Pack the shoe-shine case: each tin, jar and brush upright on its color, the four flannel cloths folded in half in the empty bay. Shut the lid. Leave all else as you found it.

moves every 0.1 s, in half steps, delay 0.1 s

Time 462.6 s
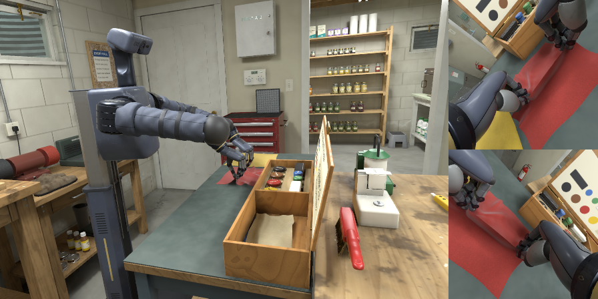C515 R509605539502600499599497489000t515534624i521547624m505549625r487547622l473549609e491541464 L519607578502600498421502561000t516457624i522447627m503452626r488453622l472451610e451549657

R500488500 L500484500
R500488500 L500482500
R498488499 L500482500
R498486499 L500482500
R500486500 L500484500
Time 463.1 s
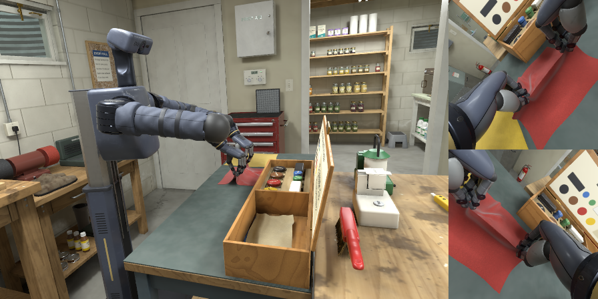C515 R509601539502600499599497489000t515534624i521547624m505549625r487547622l473549609e491538463 L519602578502600498421502561000t516457624i522447627m503452626r488453622l472451610e451547658

R500488500 L500486500
R500490500 L500488500
R500492500 L500490500
L500494500
R500498500
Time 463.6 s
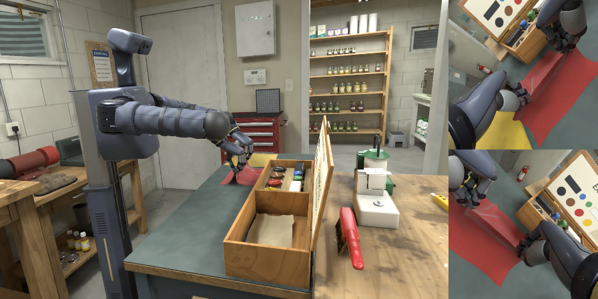C515 R509598540502600499599497489000t515534624i521547624m505549625r487547622l473549609e491537463 L519599578502600498421502561000t516457624i522447627m503452626r488453622l472451610e451546658

L500498500
hold
hold
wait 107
R499494497 L500494500
R499486497 L500486500
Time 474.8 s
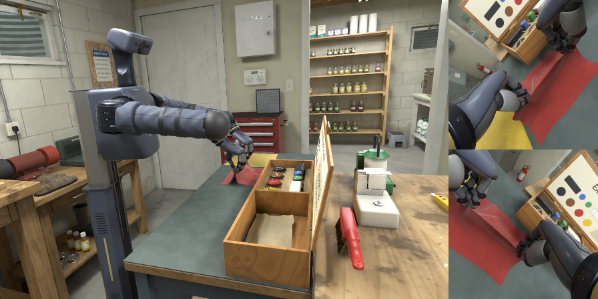C515 R509598540502600499599497489000t515534624i521547624m505549625r487547622l473549609e491537463 L519598578502600498421502561000t516457624i522447627m503452626r488453622l472451610e451546658

R500476500 L498476499
R500468500 L498468499
R500460500 L500460500e502478505
R500454500 L500454500
R500450500 L500452500
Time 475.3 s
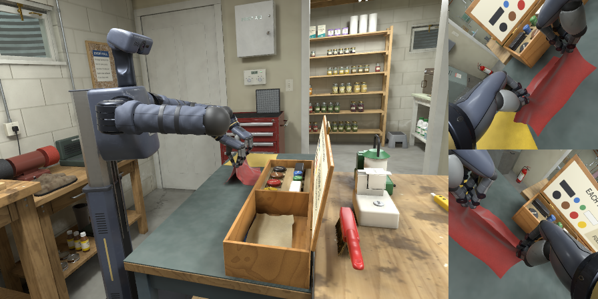C515 R509590539502600499599497489000t515534624i521547624m505549625r487547622l473549609e492532463 L519590578502600498420503561000t516457624i522447627m503452626r488453622l472451610e452541659

R498452499 L500452500
R498452499 L500450500
R500452500 L500452500
R500452500 L500452500
R501452498 L498452499500500500500
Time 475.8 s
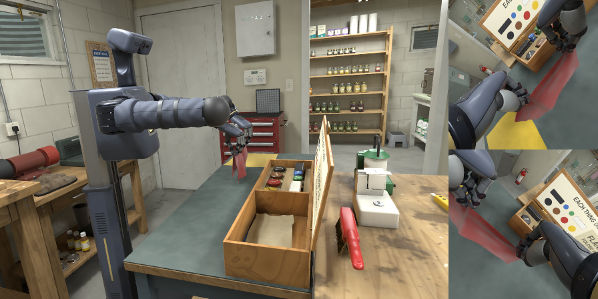C515 R509578539503600499599497489000t515534624i521547624m505549625r487547622l473549609e492525462 L519578578502600498420503561000t516457624i522447627m503452626r488453622l472451610e453538659

R500452500e498466499 L498450499
R500452500e496452500 L500452500
R500452500e495454497 L500452500
R502452496 L499452497
R503452490 L500454491
